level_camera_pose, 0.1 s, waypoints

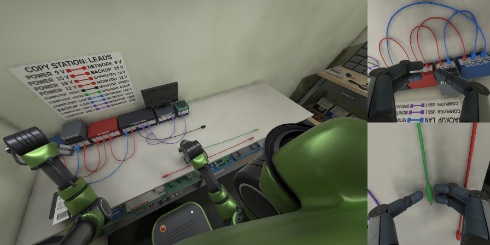R 11 748 341, -4 100 2, 37 4 -93, 19, tips 0 -18 130, 12 17 130, -12 17 131. L -571 555 273, -1 95 30, -100 0 -2, 19, tips 0 19 129, 12 -17 130, -12 -18 131. Base. Head -24 50. Camera 1601, 0 77 64, 100 0 0
R503687335496600502537504407019t500500500i500500500m500500500 L357639318499595530400500498019t500500500i500500500m500500500 B500500500 E500500

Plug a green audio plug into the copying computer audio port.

R504688336498600504540504408019 L357639318500595530400500498019t500501500i500499500 B500501500
